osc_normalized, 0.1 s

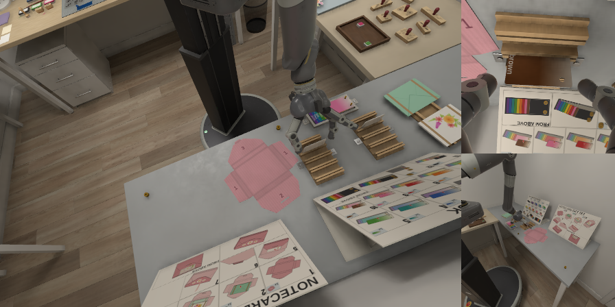R 524 -204 870, 50 -33 -80, 55 83 0, 96, tips 0 -61 176, 30 123 158, 0 58 178, -30 122 159. Base. Camera 562 -574 1516, -35 26 -90, 81 57 -16

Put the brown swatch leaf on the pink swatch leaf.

[0.000, 0.001, -0.045, -0.021, -0.054, 0.005, -0.27, 0.000, 0.000, 0.000, 0.000, 0.000, 0.000, 0.000, 0.000, 0.000, 0.000, 0.000, 0.000, 0.000, 0.000, 0.000]
